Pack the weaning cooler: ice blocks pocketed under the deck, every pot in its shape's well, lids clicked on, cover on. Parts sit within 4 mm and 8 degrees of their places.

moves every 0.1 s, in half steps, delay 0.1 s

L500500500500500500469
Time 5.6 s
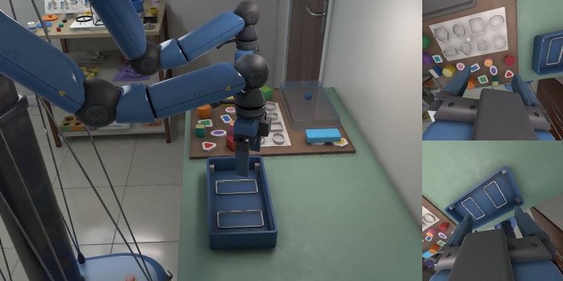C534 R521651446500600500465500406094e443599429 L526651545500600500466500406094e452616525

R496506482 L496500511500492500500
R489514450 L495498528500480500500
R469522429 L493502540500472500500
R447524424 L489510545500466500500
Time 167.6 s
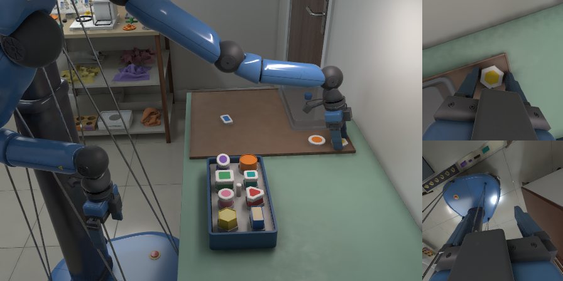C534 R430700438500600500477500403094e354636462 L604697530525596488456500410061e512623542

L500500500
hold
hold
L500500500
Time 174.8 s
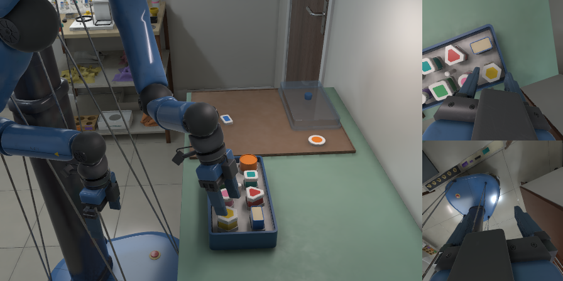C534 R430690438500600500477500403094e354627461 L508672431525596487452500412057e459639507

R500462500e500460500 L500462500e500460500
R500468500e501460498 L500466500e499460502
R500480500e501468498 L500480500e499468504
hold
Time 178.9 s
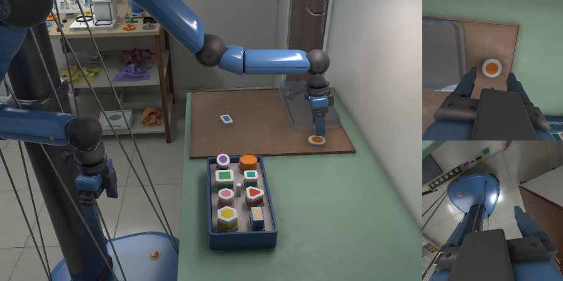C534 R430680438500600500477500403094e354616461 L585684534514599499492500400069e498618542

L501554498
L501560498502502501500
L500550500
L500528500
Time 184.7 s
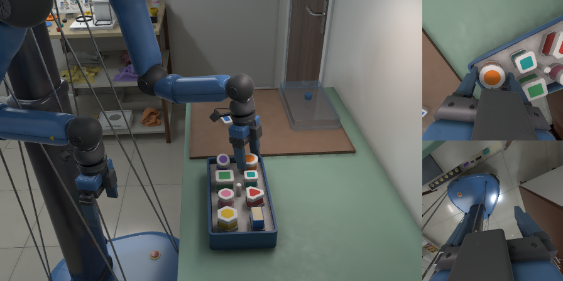C534 R430680438500600500477500403094e354616461 L525682488512599493443501418065e453639537

L500496500
L500480500
L499462504500502500481
L495460528499508502500
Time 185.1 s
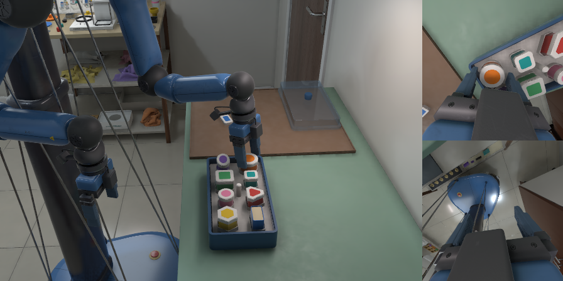C534 R430680438500600500477500403094e354616461 L525680488512599493442501418065e454639537

L489470558501514503500
L485490584503518503500
L482506599504522506500
L481516603504522506500
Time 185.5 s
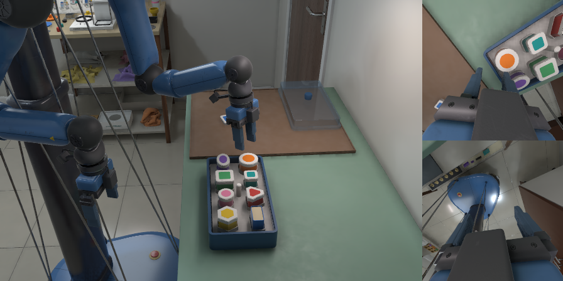C534 R430680438500600500477500403094e354616461 L522675502509599492433500425046e450640541

L481520603503522503500
L481520603504522501500
L481520603506522502500
L481520603507522504500
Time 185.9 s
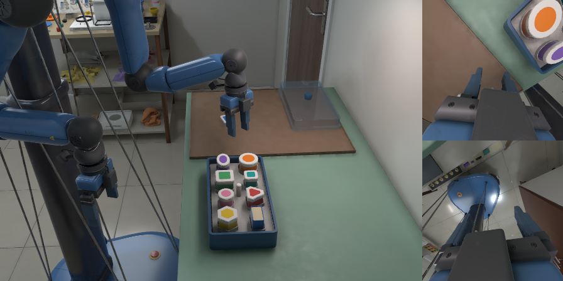C534 R430680438500600500477500403094e354616461 L518679524505600493422500438046e441641547

L482520606505522504500
L482520606506522502500
L482520606508522503500
L483520604508522503500
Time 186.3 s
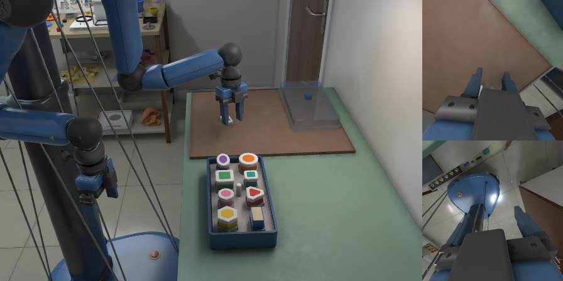C534 R430680438500600500477500403094e354616461 L514683547502600496412500452046e435641548

L483520602506522502500
L486516588506520502500
L489512570506516502500
L495506540
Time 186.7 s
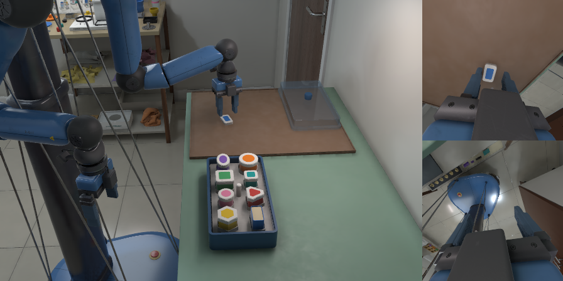C534 R430680438500600500477500403094e354616461 L511686566500600498406500465046e435641547

hold
hold
hold
L500524500
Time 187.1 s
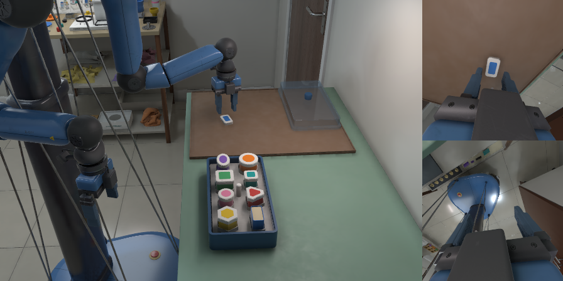C534 R430680438500600500477500403094e354616461 L510687571500600500405500468046e435641547

L500546500
L500548500
L500540500501502498500
L500524500
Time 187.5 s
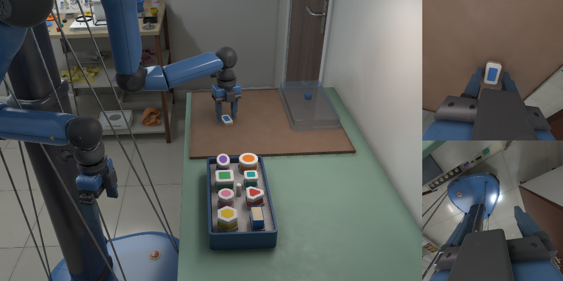C534 R430680438500600500477500403094e354616461 L510696571500600500405500468046e435641547

hold
hold
L500500500500500500475
hold
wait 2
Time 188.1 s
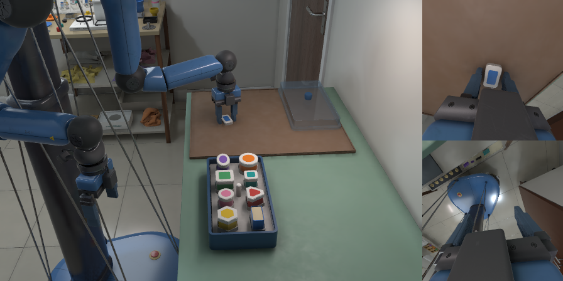C534 R430680438500600500477500403094e354616461 L510698571500600500405500469046e434641546

hold
hold
hold
hold
L500480500500500500490
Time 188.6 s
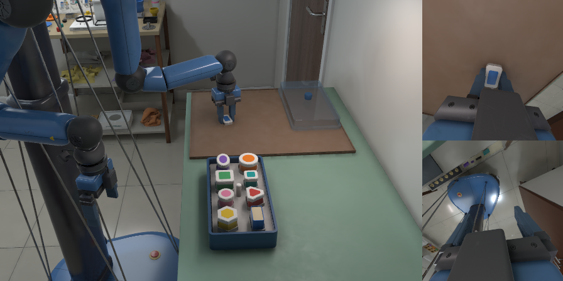C534 R430680438500600500477500403094e354616461 L510698571500600500405500469032e434641546

L503458499
L506440489500502500500
L508430475500504500500
L517434449500504500500
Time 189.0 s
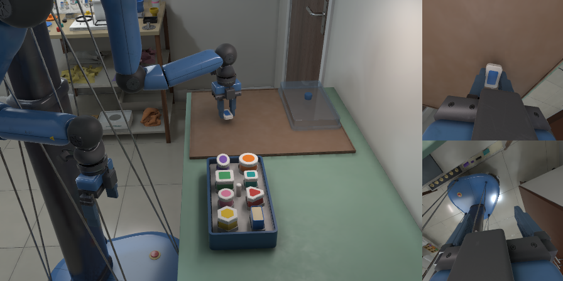C534 R430680438500600500477500403094e354616461 L511690570500600500405501469032e435641547

L528444423499506502500
L533462408499506502500
L531478399497506501500
L531488394498506499500
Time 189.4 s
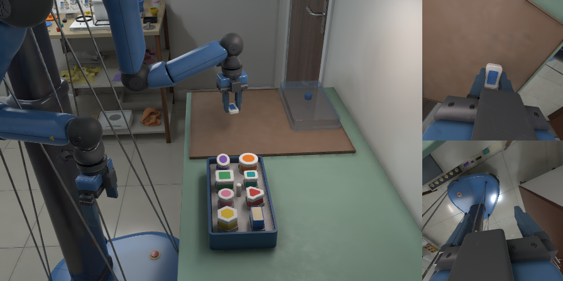C534 R430680438500600500477500403094e354616461 L516678555500600501404500473032e439641548

L529494394498506499500
L525500392498506499500
L525500392498506499500
L523500392498506499500
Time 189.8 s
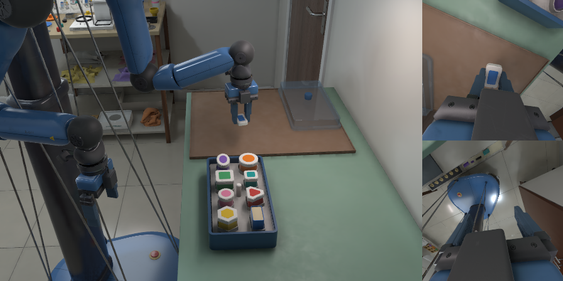C534 R430680438500600500477500403094e354616461 L522676531500600501402500478032e447640546

L519500391497506501500
L517502390497506501500
L516500389500506500500
L513500391500506500500
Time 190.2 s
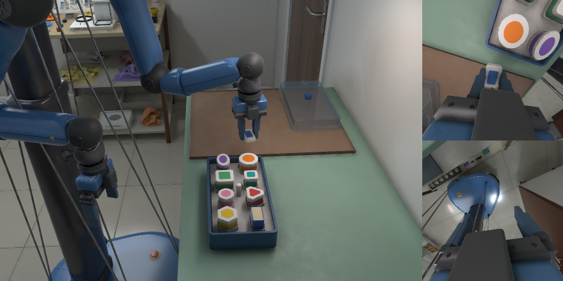C534 R430680438500600500477500403094e354616461 L526676508500600500402500482032e456638539

L511500390498506499500
L507500391498506499500
L505500390498506499500
L503500389498506499500
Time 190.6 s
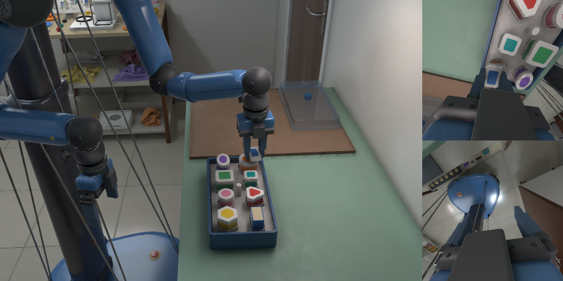C534 R430680438500600500477500403094e354616461 L528676484500600501401500487032e465635528

L501500389498506499500
L498500390498506499500
L496500391498506499500
L494500391500506500500
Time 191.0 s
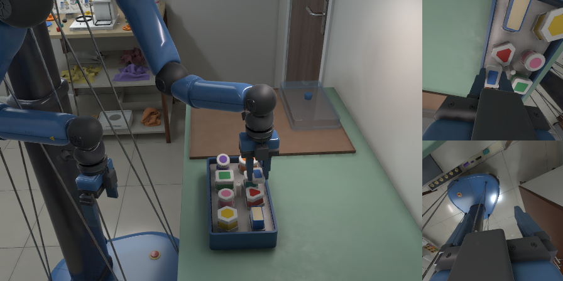C534 R430680438500600500477500403094e354616461 L528676459500600501400500492032e472628515

L493500394500504500500
L492502411498504499500
L493506432498504499500
L497504463
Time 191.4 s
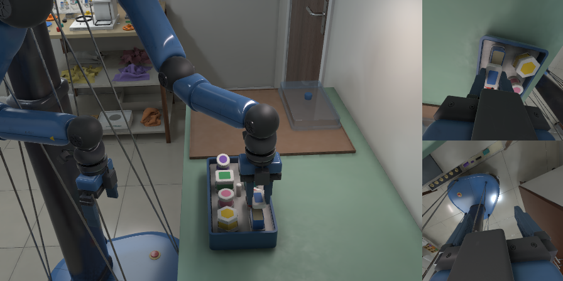C534 R430680437500600500477500403094e354616461 L526676437500600501400500495032e476616499

L499500489
hold
hold
hold
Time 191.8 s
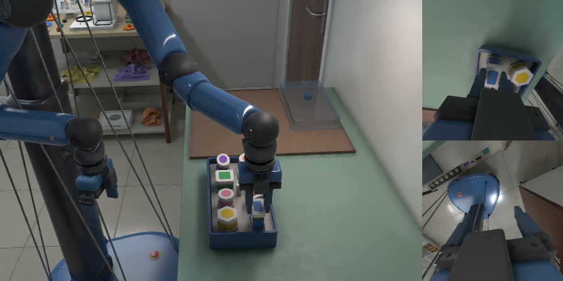C534 R430680438500600500477500403094e354616461 L526677432500600500400500496032e477613496

hold
L501510498
L501520498
L500520500
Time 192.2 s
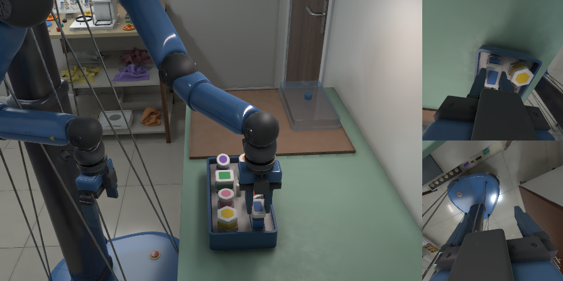C534 R430680438500600500477500403094e354616461 L526678432500600500400500496032e478613496

L500516500
L500512500
L501508498
L500506500
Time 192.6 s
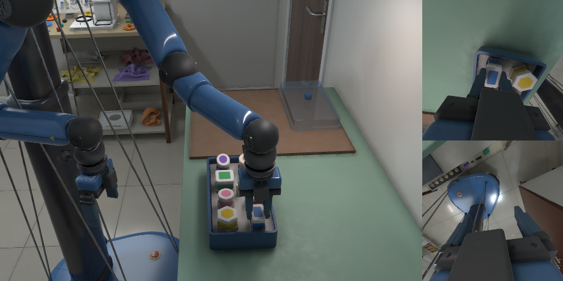C534 R430680438500600500477500403094e354616461 L526682432500600500400500496032e478612495

hold
hold
L500514500
L500520500
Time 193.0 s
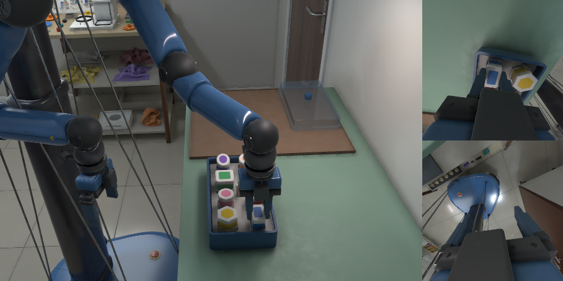C534 R430680438500600500477500403094e354616461 L526682432500600500400501496032e478612495

L499522502
L499524502
L499516502
L499510502
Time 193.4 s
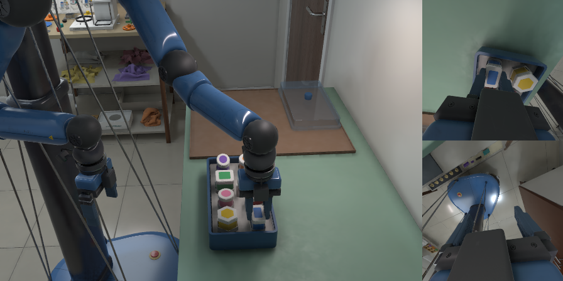C534 R430680438500600500477500403094e354616461 L526682432501600500400501496032e478611494

L499508502
hold
hold
L500508500500500500510
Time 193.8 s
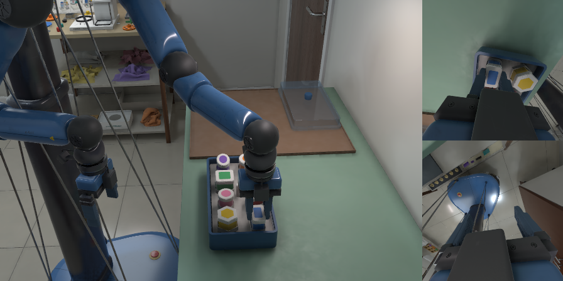C534 R430680438500600500477500403094e354616461 L526682432500600500400501496032e478612495

hold
hold
hold
hold
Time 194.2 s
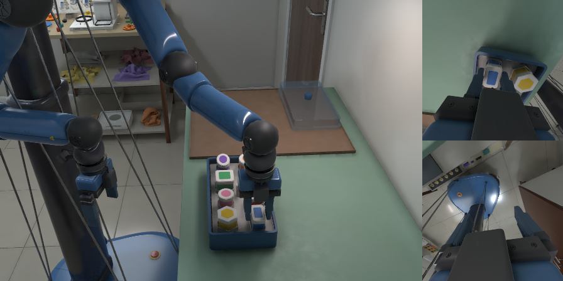C534 R430680438500600500477500403094e354616461 L526683432500600501400500496042e478612495

hold
L499494502
L499474502
L503454505500498500506
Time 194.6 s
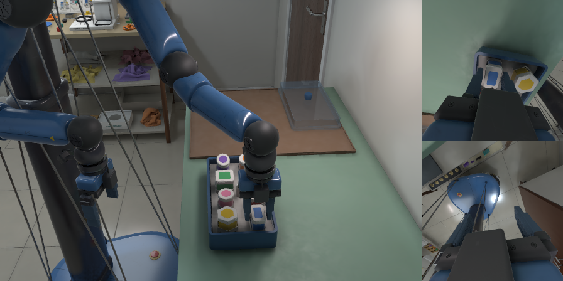C534 R430680438500600500477500403094e354616461 L526682432500600501400500496042e478612495

L511454531498488499500
L524466563498478499500
L532484587497472501500
L538496597497470501500
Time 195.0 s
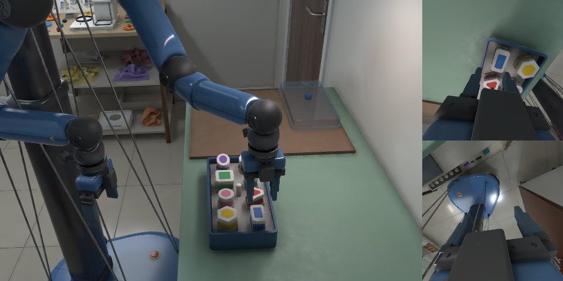C534 R430680437500600500477500403094e354616461 L530673441501600499401501485048e477617501

L538504601498470499500
L538504601498470499500
L538504601500468500500
L538504601500468500500
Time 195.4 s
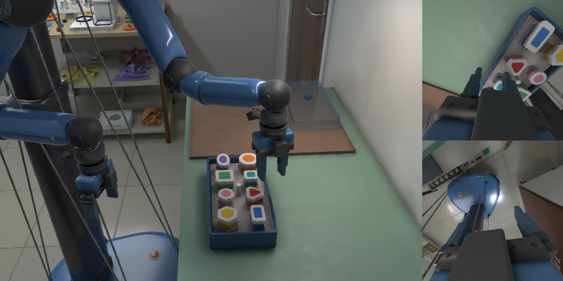C534 R430680438500600500477500403094e354616461 L538673463501600497407500462048e477625514

L538502601498470499500
L538502601499470497500
L539504599499470497500
L539504599498470499500
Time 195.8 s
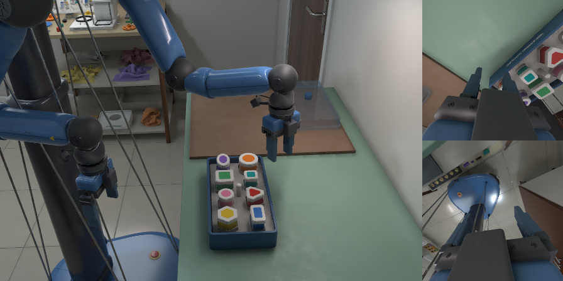C534 R430680438500600500477500403094e354616461 L547674485503600496419500442048e476629525

L539502599500470500500
L538502601501470498500
L538502601499470497500
L538502601499468497500
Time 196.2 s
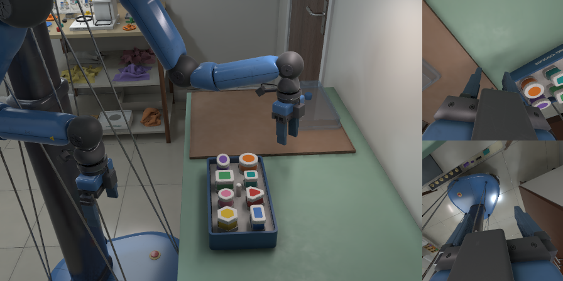C534 R430680438500600500477500403094e354616461 L556675508505600496434500425048e478630534

L539502599499468497500
L541502600501470498500
L541502600501470498500
L539502599499470496500
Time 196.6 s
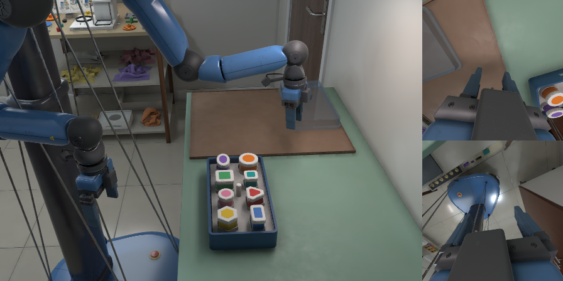C534 R430680438500600500477500403094e354616461 L564675530507600496454500411048e481629541

L538502601499470496500
L538502601501470498500
L538500601501470498500
L538500601501470496500
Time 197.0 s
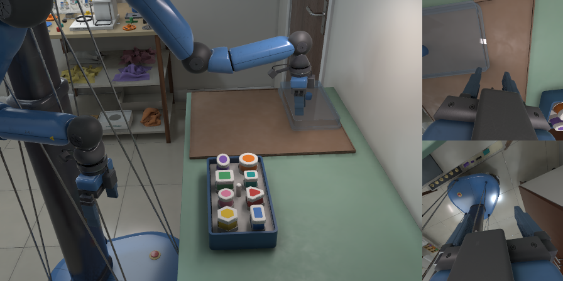C534 R430680438500600500477500403094e354616461 L573676552509600497475500403048e487626549

L538502601501470496500
L538502601501468496500
L540500602501468496500
L539502599501470498500
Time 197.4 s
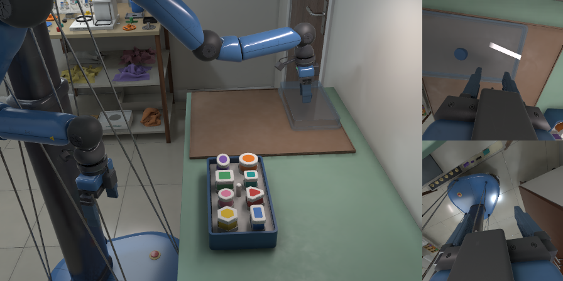C534 R430680438500600500477500403094e354616461 L582677574512599500499500400048e495620558

L533504585501474498500
L525506565501480496500
L513504536501490498500
hold
